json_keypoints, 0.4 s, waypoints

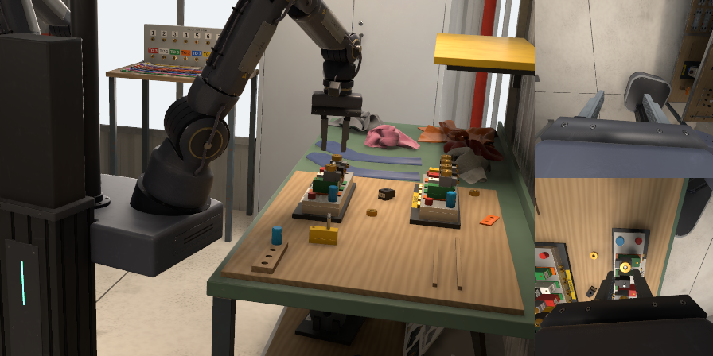R 378 -375 171, 0 0 -100, -36 93 0, 33. L 336 359 168, 0 1 -100, 18 -98 -1, 70. Base. Camera -1213 -973 562, 87 42 -27, 44 -90 4
{"right": {"points": [377.1, -375.1, 290.7, 387.2, -399.7, 170.7, 368.1, -350.1, 170.7]}, "left": {"points": [335.9, 358.4, 288.2, 343.8, 315.3, 167.8, 327.7, 403.7, 168.6]}, "base": [0.0, 0.0, 0.000]}

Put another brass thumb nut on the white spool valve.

{"right": {"points": [381.9, -395.5, 285.7, 407.0, -409.8, 165.6, 357.0, -380.2, 165.7]}, "left": {"points": [336.5, 357.9, 288.2, 344.4, 314.9, 167.7, 328.2, 403.2, 168.6]}}
